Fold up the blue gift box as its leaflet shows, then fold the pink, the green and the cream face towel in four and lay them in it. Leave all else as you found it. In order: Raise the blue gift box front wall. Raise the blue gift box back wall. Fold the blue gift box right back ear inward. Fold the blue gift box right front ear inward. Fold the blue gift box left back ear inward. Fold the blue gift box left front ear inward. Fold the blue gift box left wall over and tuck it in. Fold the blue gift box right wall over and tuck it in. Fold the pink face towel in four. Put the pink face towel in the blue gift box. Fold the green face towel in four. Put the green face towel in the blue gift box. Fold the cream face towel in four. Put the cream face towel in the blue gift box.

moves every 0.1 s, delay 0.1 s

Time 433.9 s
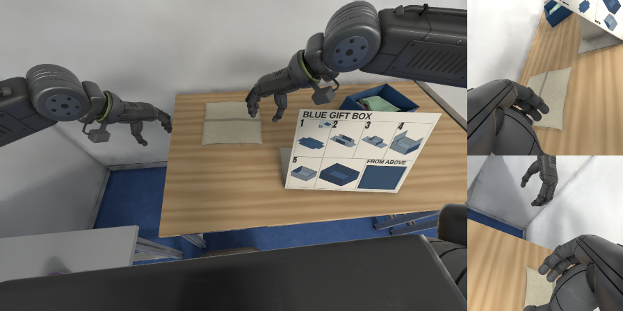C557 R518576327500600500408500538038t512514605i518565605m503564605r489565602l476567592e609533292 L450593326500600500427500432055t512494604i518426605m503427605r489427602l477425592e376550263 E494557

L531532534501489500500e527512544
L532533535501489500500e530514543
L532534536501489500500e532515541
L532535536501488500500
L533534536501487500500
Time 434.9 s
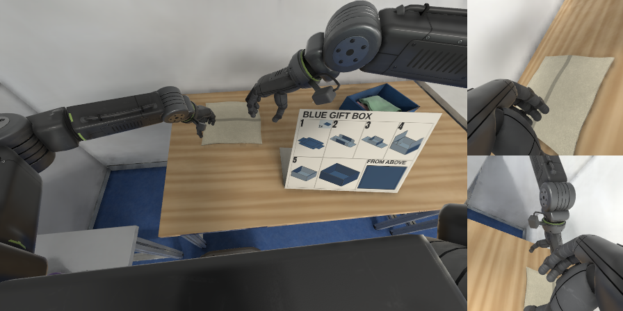C557 R518576327500600500408500538038t512514605i518565605m503564605r489565602l476567592e609533291 L477622357500600499454499411055t512494604i518426605m503427605r489427602l477425592e405564295 E494557

L529533533501487500500e551520518
L527533531502487500500
L524533528502488500500
L521534525502488500500
L518534522502490500500
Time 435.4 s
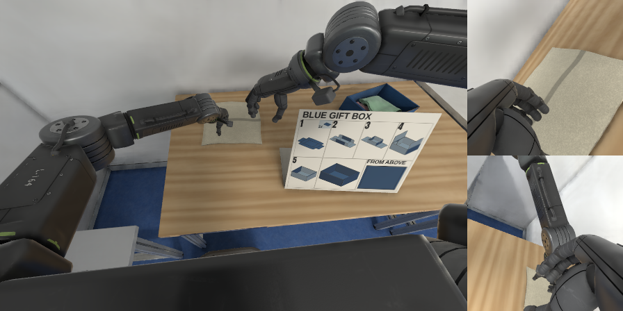C557 R518576327500600500408500538038t512514605i518565605m503564605r489565602l476567592e609533291 L490637371500600499472499404055t512494604i518426605m503427605r489427602l477425592e426573303 E494557

L515534519502491500500
L513533516502493500500
L510530513501494500500
L506525508
L502519503
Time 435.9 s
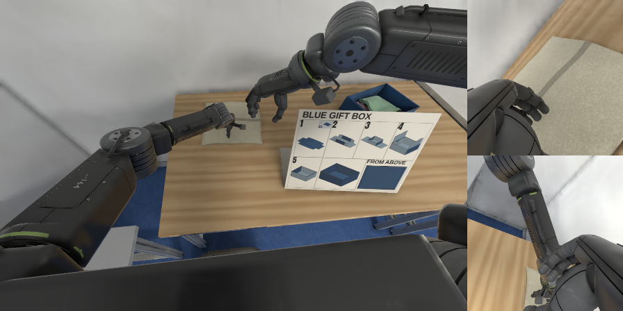C557 R518576327500600500408500538038t512514605i518565605m503564605r489565602l476567592e609533291 L497652380500600500484500401055t512494604i518426605m503427605r489427602l477425592e447582302 E494557

L500514500
L499510499
hold
L499502498501499500500
hold
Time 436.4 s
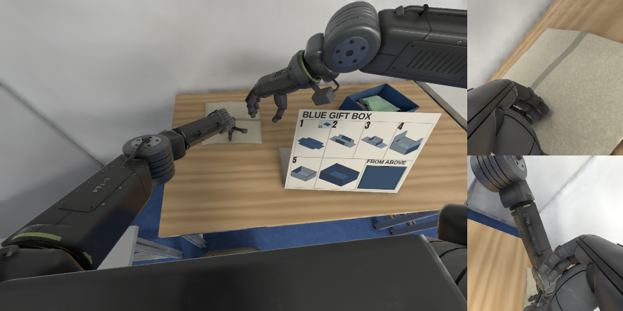C557 R518576327500600500408500538038t512514605i518565605m503564605r489565602l476567592e609533291 L497658381500600500485500401055t512495604i518427605m503427605r489427602l477425592e454585301 E494557

Li500501500
hold
Li500501501
L498501497t501500501
L497501494
L497501490
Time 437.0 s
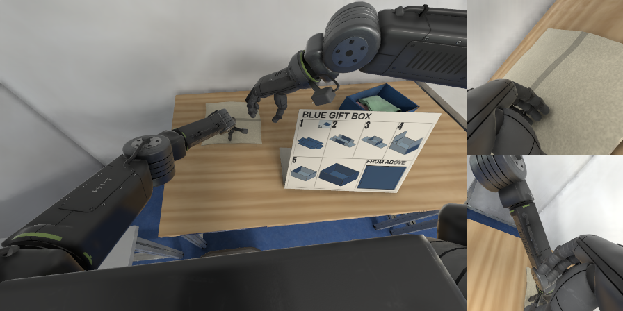C557 R518576327500600500408500538038t512514605i518565605m503564605r489565602l476567592e609533291 L497658382500600501486501401055t512495604i518427606m503427605r489427602l477425592e454585301 E494557

L496501487m501500500
L496501484t500498500i500499500m500501500r500504500l500504500e480500501
L495502482t500494500i500502500m500502500e479499501
L494501480t500491499i500504500m500503500
L494501478500499500500t500492499i500505500m500505500r500503500l500502500
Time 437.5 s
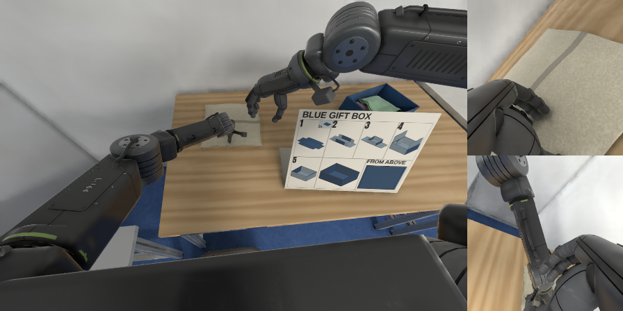C557 R518576327500600500408500538038t512514605i518565605m503564605r489565602l476567592e609533291 L496658377500600501486501401051t513490605i518426606m503427605r489430602l477429592e446585301 E494557

L493501477i500505500m500506500r500505500l500504500
L493501476t500499500i500504499m500505500r500506500l500506500
L493501475499499500500t500502500i500504499m500505500r500506500l500506500
L493501473m500504500r500505500l500505500
L493501472499499500500i500502500
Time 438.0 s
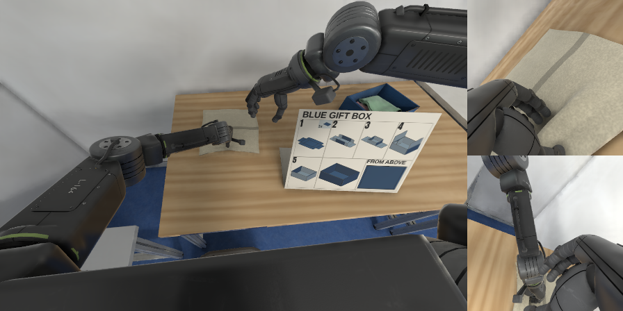C557 R518576327500600500408500538038t512514605i518565605m503564605r489565602l476567592e609533291 L494658368500600501487501401036t513481604i518433605m503433605r489436602l477435592e436585300 E494557

L493501471m500502500r500502500l500502500
L493501470m500502500l500502500e480502494
L492501470500499500500r500501500e481502494
L492501469e482502493
L492501469499499500500t500502501
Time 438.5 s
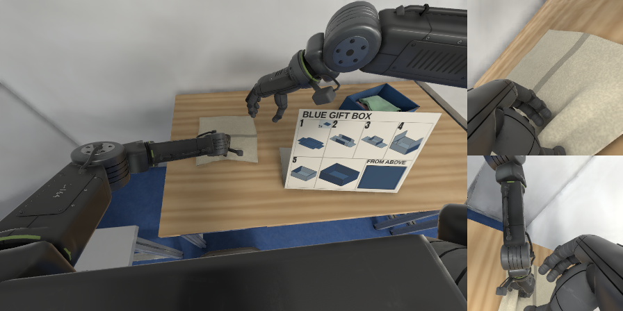C557 R518576327500600500408500538038t512514605i518565605m503564605r489565602l476567592e609533291 L492658356500600501488501401035t513482604i518434605m503436605r489440602l477439592e427586297 E494557

L492501468499499500500r500501500
L492501468
L492501468499499500500t500501500i500501500l500501500
L493501469m500502500r500501500
L492501469499499500500e487503492
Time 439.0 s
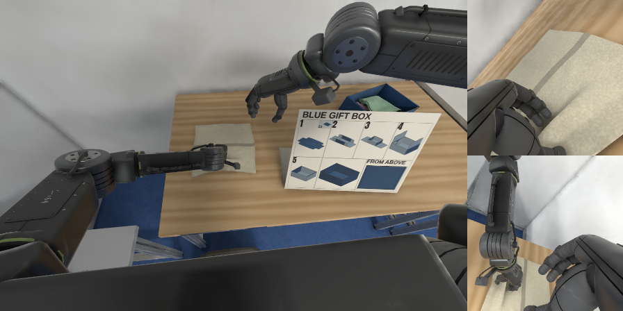C557 R518576327500600500408500538038t512514605i518565605m503564605r489565602l476567592e609533291 L489658344500600501489501401034t513483604i518435605m503436605r489441602l477439592e420588293 E494557

L493501470500499500500e488503492
L492501471500499500500e488503492
L493501471500499500500e489504491
L493501472e490504491
L494501472499499500500e491505491
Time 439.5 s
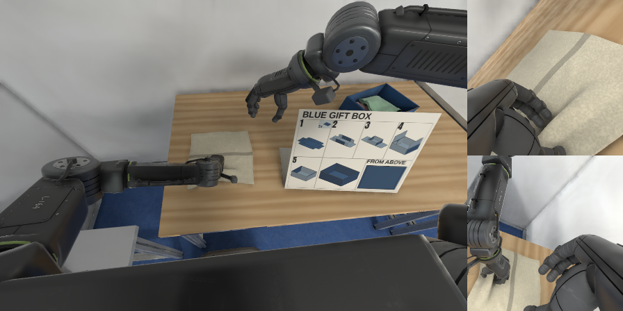C557 R518576327500600500408500538038t512514605i518565605m503564605r489565602l476567592e609533291 L486658332500600501491501400033t513482604i518435605m503437605r489442602l477440592e414590290 E494557

L493501474e491504492
L494501475499499500500
L494501477
L495501479500499500500
L495501481
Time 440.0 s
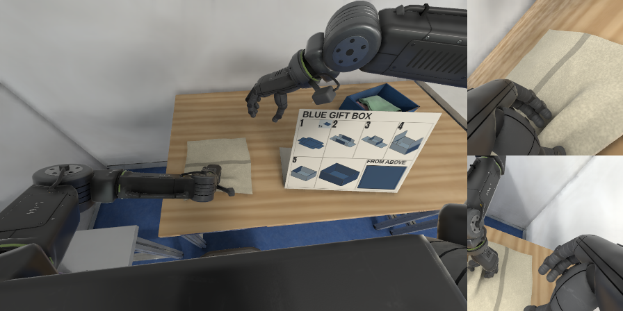C557 R518576327500600500408500538038t512514605i518565605m503564605r489565602l476567592e609533291 L484658321500600501492501400033t513482604i518435605m503437605r489442602l477440592e410591286 E494557

L495501483
L496501484
L497501486
L497501489
hold
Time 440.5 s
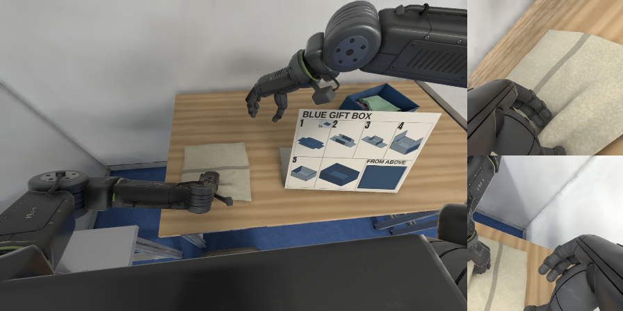C557 R518576327500600500408500538038t512514605i518565605m503564605r489565602l476567592e609533291 L483658315500600501493501400033t513482604i518435605m503437605r489442602l477440592e408593283 E494557

hold
hold
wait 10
R499510500500502500500t500495500i500505500m500506500r500506500l500505500 L499496499
R498522501500504500500t500492500i500509500m500509500r500509500l501506500 L498491500e499494504
R498533502500506500500i500508500 L497486501e497491505
